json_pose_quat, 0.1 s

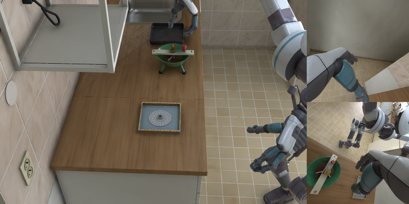R 550 -501 273, 48 4 -88, -66 68 -33, 57, tips 21 19 153, 34 97 154, 9 97 154. L 622 199 219, 67 -46 -59, -45 -88 17, 119, tips 21 14 152, 30 -130 154, 6 -130 154. Base. Camera 1248 831 1216, -28 -67 -68, -91 41 -3
{"right": {"position": [0.550, -0.501, 0.273], "rotation": [0.235, -0.393, 0.885, -0.082], "gripper": 0.057, "thumb": [0.021, 0.019, 0.153], "index": [0.034, 0.097, 0.154], "middle": [0.009, 0.097, 0.154]}, "left": {"position": [0.622, 0.199, 0.219], "rotation": [0.178, 0.873, -0.173, 0.419], "gripper": 0.119, "thumb": [0.021, 0.014, 0.152], "index": [0.030, -0.130, 0.154], "middle": [0.006, -0.130, 0.154]}, "base": [0.000, 0.000, 0.000]}

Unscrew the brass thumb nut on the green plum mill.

{"right": {"position": [0.544, -0.518, 0.256], "rotation": [0.169, -0.189, 0.967, -0.037], "gripper": 0.058, "thumb": [0.022, 0.019, 0.153], "middle": [0.009, 0.097, 0.155]}}
